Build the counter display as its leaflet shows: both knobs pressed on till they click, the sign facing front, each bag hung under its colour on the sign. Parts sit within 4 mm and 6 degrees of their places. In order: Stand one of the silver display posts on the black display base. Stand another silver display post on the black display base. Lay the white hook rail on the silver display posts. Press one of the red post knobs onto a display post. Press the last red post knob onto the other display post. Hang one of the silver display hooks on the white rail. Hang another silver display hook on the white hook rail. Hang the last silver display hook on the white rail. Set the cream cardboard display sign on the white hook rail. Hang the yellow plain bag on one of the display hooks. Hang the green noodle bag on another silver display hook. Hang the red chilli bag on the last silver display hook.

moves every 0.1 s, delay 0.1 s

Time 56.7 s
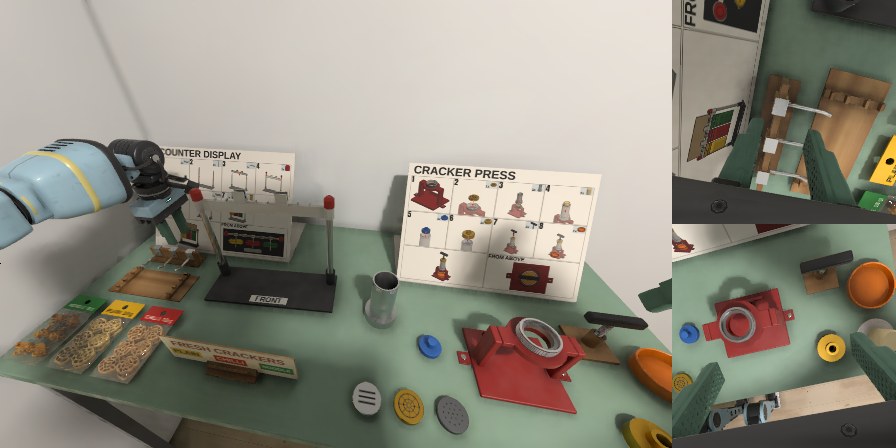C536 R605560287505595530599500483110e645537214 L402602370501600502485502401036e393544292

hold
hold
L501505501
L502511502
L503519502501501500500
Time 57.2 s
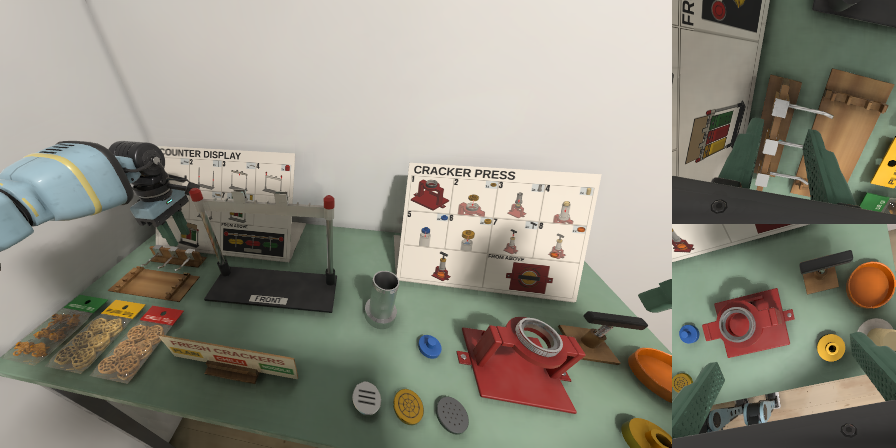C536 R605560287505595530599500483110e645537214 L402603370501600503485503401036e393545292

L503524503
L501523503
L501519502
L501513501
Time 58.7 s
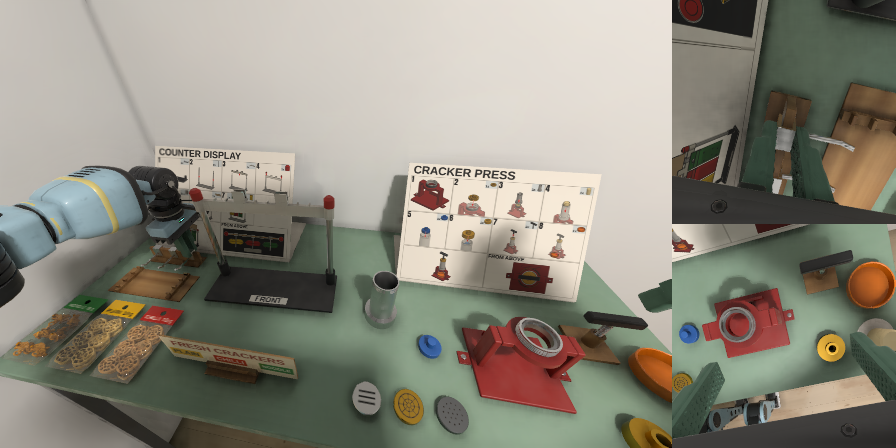C536 R605560287505595530599500483110e645537214 L403616371500600504484504401014e394551293

L501472500
L502461500500500499500
L504452499499500498500
L508446498499499498500
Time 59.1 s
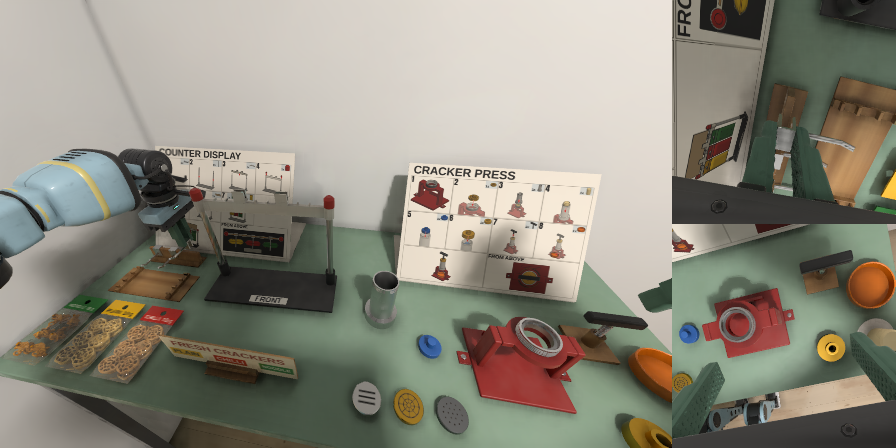C536 R605560287505595530599500483110e645537214 L404604371501600504484504401014e393546292

L511444497499499498500
L515445496499500498500
L520446496499500498500
L525448495499499498500
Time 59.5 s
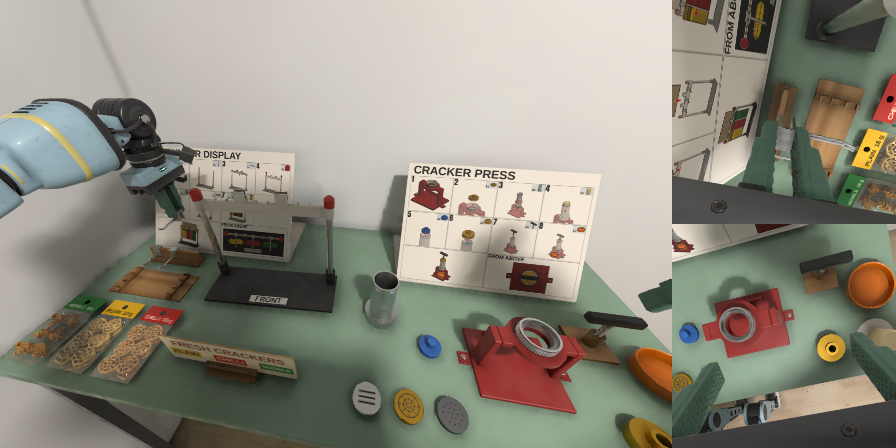C536 R605560288505595530599500483110e645537214 L408580370504600503485504401014e395536293

L529450494499499497500
L533453492499500497500e517476503
L537457491499500498500e519477503
L541460491499500498500e521480502
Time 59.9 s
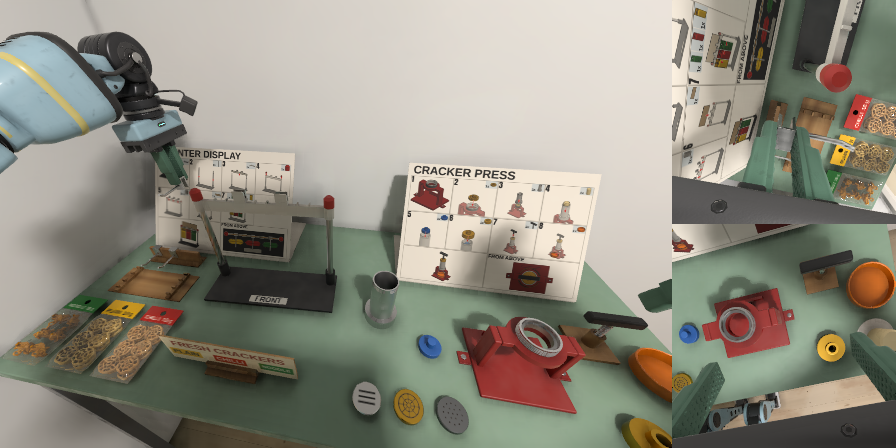C536 R605560287505595530599500483110e645537214 L421557367508600502486503401014e402526294

L544464491499500497500e523481503
L548469490499499497500
L550474488499499497500
L553480488499499496500
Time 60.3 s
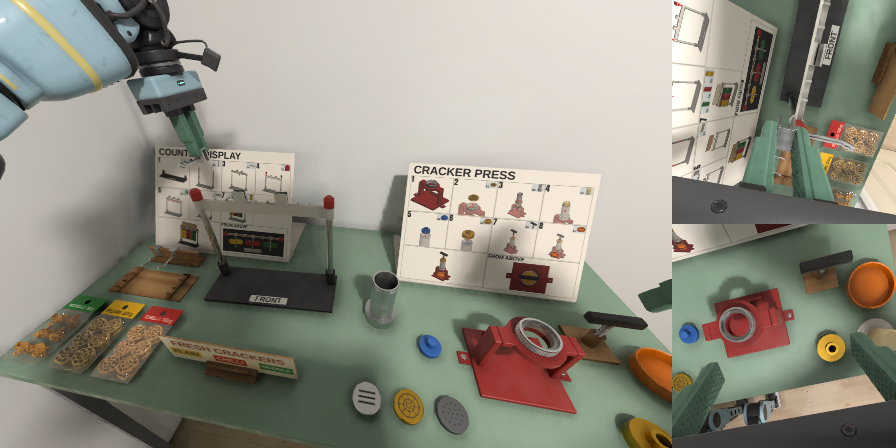C536 R605559287505595530599500483110e645537214 L440541363512599501487502401014e412517295

L555487488499499496500
L556497488499500496500
L555506488499500496500
L550517489499499496500
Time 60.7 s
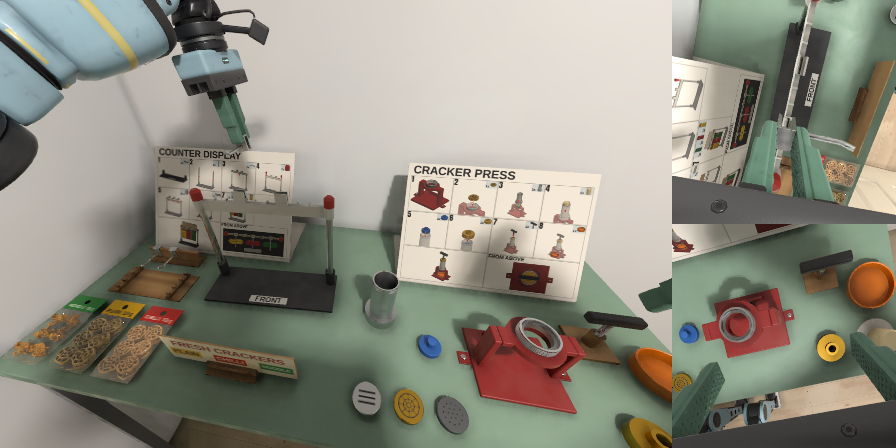C536 R605559287505595530599500483110e645537214 L465535358517599500488502401014e421514297

L545527490499499496500
L535537493499499496500
L525541495499499496500e493519505
L514534497
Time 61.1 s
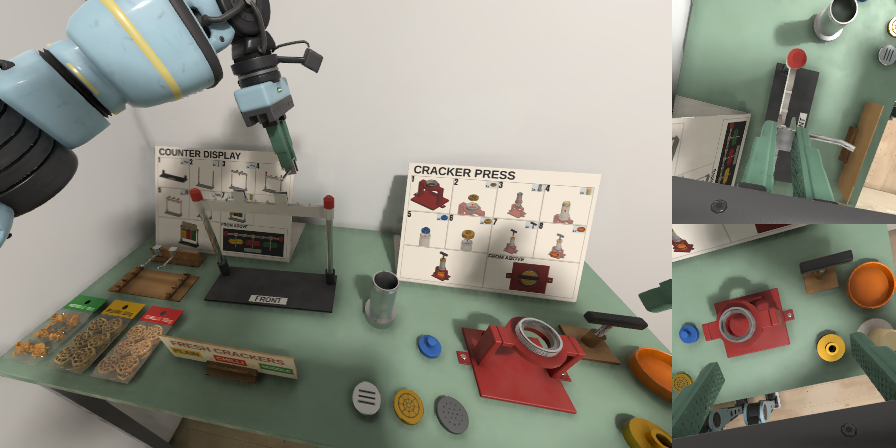C536 R605559287505595530599500483110e645537214 L484547353522598498490500401014e424520300

L506523498499500498500
L502512500
hold
hold
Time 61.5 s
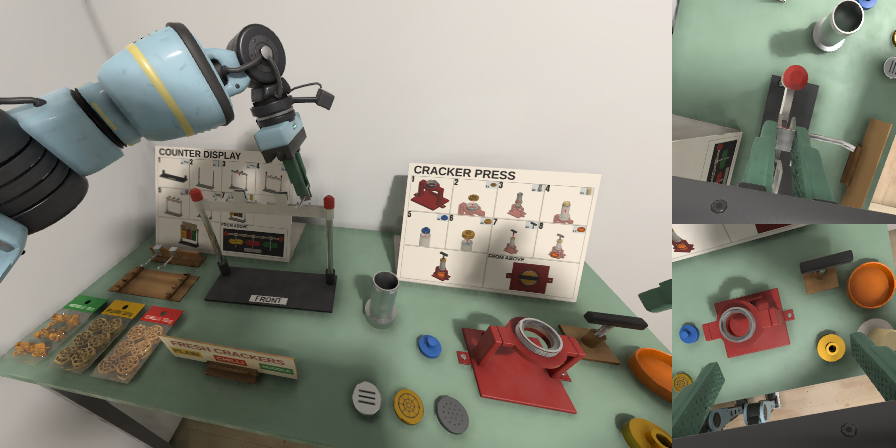C536 R605560287505595530599500483110e645537214 L489558352525597497490499400014e422526301

hold
L499503499501499500500
L499507499
L499509500500499501500
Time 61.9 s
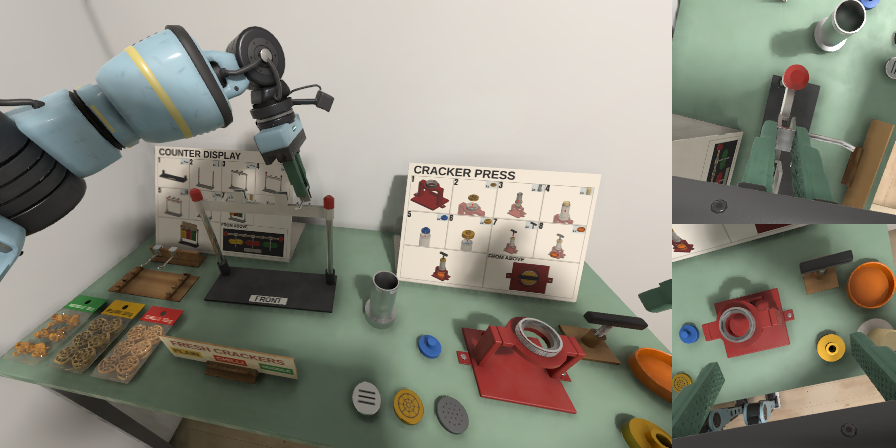C536 R605560287505595530599500483110e645537214 L488559352525597498491500400014e421526301

L500509500
L501510500
L500510500
L500509500
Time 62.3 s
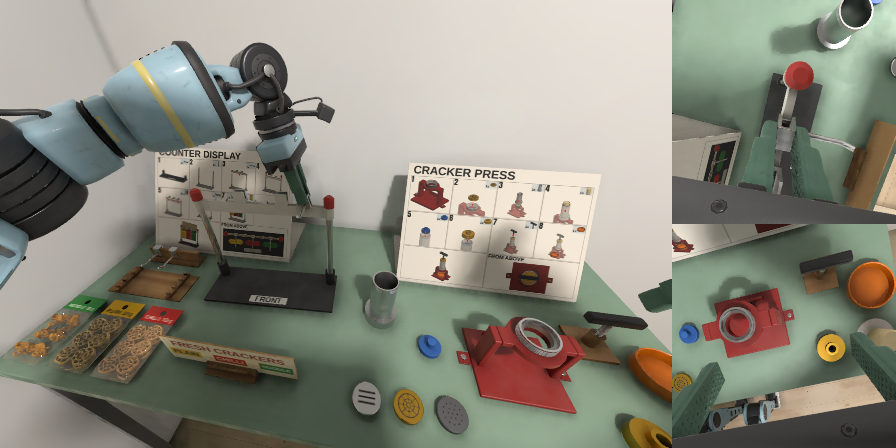C536 R605560287505595530599500483110e645537214 L488563352524597498491500400014e420528301

L500508500
L499506500
L499504500
L498502501501500501500
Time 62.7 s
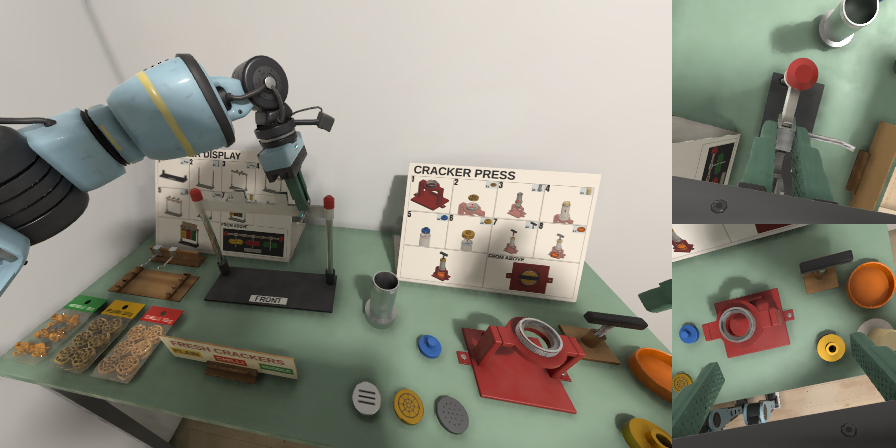C536 R605560287505595530599500483110e645537214 L488566352525597498491500400014e419530302

L497501501501500503500
L497500500501500508500
L498501500501500513500
L500502500501500515500
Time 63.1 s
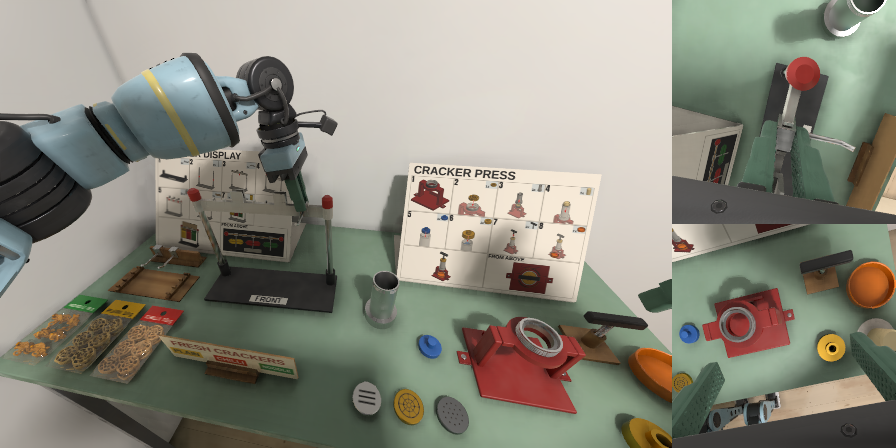C536 R605559287505595530599500483110e646537214 L487567352516599499491501400014e421529302

L500502500501500514500
L501502500501500508500
L501502500501500503500
L500502500500500501500
